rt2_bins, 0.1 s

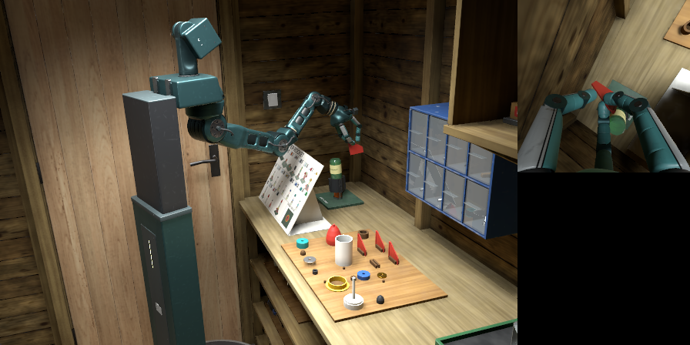R 749 -30 1088, 29 -33 -90, -84 36 -41, 8, tips 0 -21 153, 7 4 152, -7 4 152. Base. Camera -686 -1367 1627, 55 77 -32, 81 -59 -5

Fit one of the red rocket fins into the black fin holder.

0 130 130 130 131 128 130 247 128 128 128 128 128 128 128 128 128 128 128 128
